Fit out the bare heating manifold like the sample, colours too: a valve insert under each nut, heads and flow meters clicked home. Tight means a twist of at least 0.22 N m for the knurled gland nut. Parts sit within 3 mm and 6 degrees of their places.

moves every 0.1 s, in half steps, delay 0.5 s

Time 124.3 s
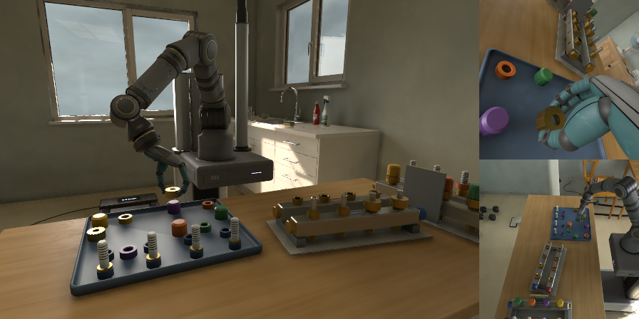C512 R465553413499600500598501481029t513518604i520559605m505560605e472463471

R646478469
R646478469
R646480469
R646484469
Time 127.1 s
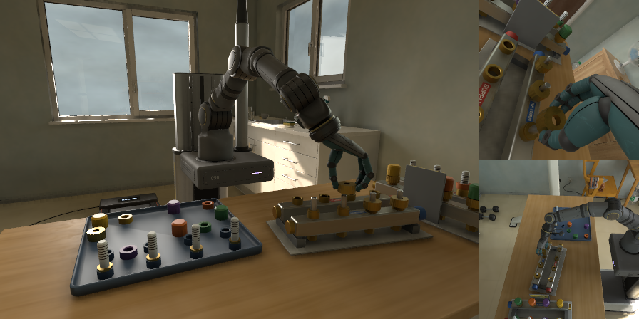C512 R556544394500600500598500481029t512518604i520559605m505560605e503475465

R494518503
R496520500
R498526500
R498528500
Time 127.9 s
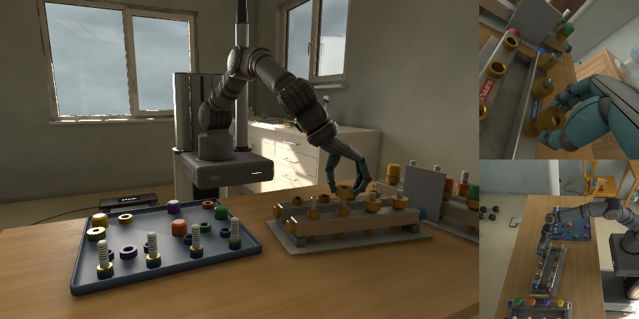C512 R556548394500600500598500481029t512518604i520559605m505560605e503475465

R500510500500524500500
R498504498500546500500
R498502498500564500500
R498502498500572500500t503517496
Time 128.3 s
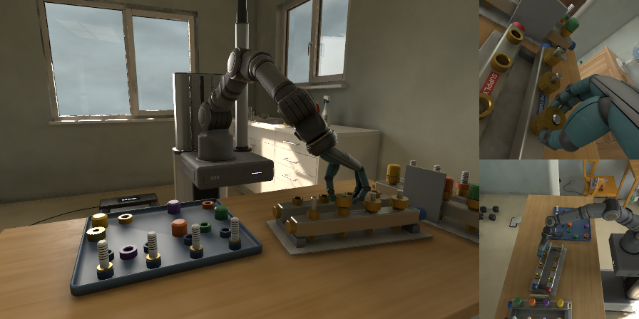C512 R555552394500600500598500481029t512518604i520559605m505560605e503477464

R498502498500574500500
R498502498500572500500
R498502500500552500500
R498502500500530500500
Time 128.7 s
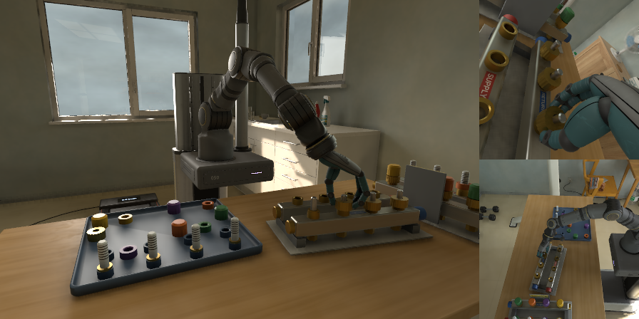C512 R556554394500600500593500462029t511518604i520559605m505560605e504474467

hold
hold
hold
hold
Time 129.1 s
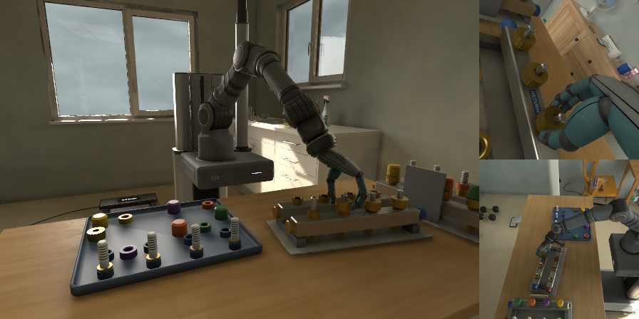C512 R556554394500600500574500433029t512518604i520559605m505560605e507471472

R498498498t501509498i499496499m500495499
R498496498t500499500i500499500m500499500
R496496498500494502500i500501500m500501500
R494496501502490504500t500499500i500502500m500502500
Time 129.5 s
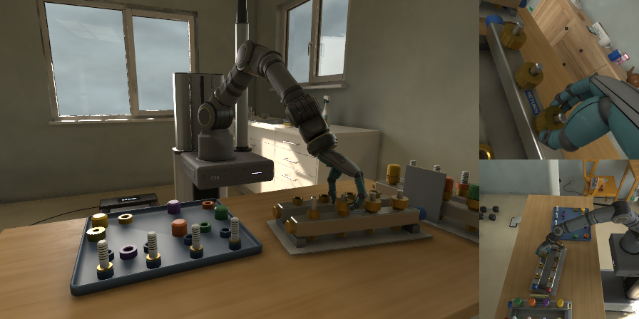C512 R556554394501600500568500426029t512518604i520559605m505560605e509471475

R490496501502486504500t500498500i500502500m500502500
R490496501502486504500t500497500i500502500m500502500
R490496501502484504500t500492500i499508500m500508499
R488496501504484504500t500488500i499514499m500514499
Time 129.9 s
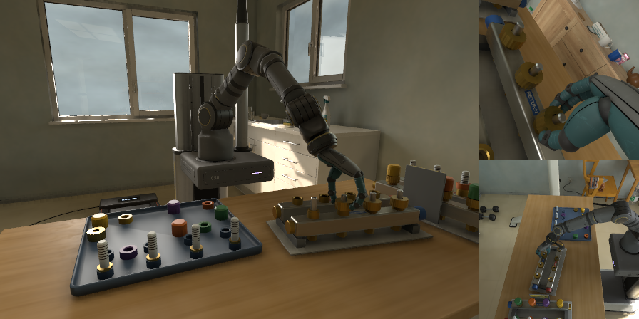C512 R556554394500600500568500427031t512517604i521560605m506561606e509471475

R486496503504484504500t501484500i499521498m499519498
R483498506504486502500t501486500i499516499m500514500
R470500501502490502500i500507500m500507500e490494497
R455500497m500501501e486492497
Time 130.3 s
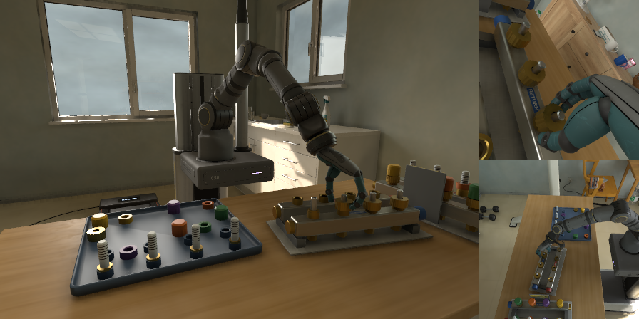C512 R555553394498600501573502432038t512514605i521564606m506565606e508471474

R444500502t500499500i500498501m500499500
R441498516
R456500537i500496501
R475500553i501491502
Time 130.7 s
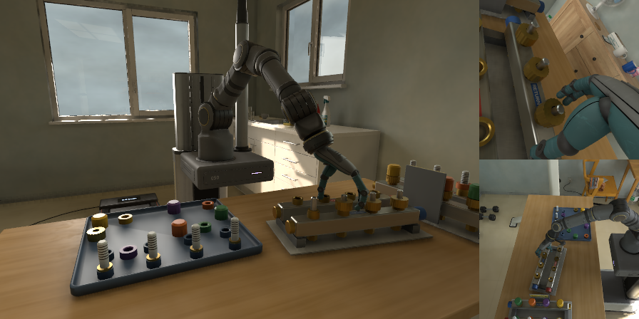C512 R553553395496600503578505438073t513498605i520585604m505583605e507471473

R502500560i502489503
R526500560i505490502
R547502547i507495501
R555504526i506500500
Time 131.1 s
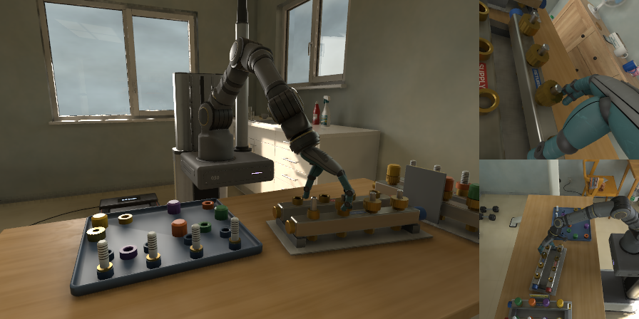C512 R543553395496600503579505439078t513496605i517591603m505583605e503467474

R558506500i502503500m502508500
R552506476i500504500m502514501
R529508455i499504500m502520501
R502508441m501525500
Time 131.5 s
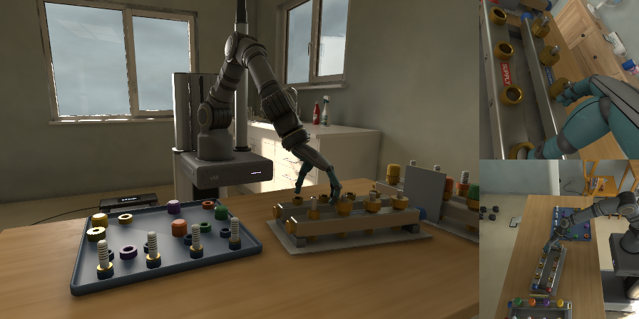C512 R544553404496600503578505438068t513496605i519578606m503576605e501463479

R475510438m500523498
R461504452m498510498
R453500475i499499500m497499500
R445500494i497496500m497492501
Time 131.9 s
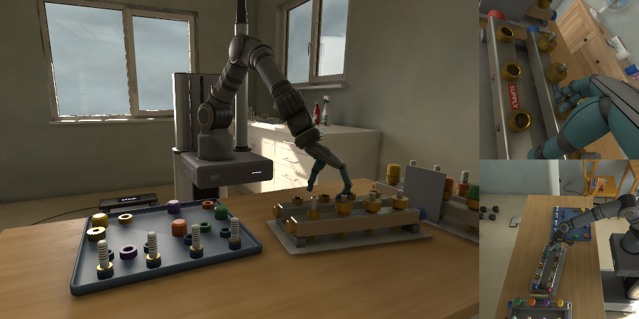C512 R552552404496600503580505440068t513496605i521582606m508571605e505466478

R452500519i496492502m498490502
R466500542i498487503m499493501
R494500555i500485504
R516500555i504487503m500498500
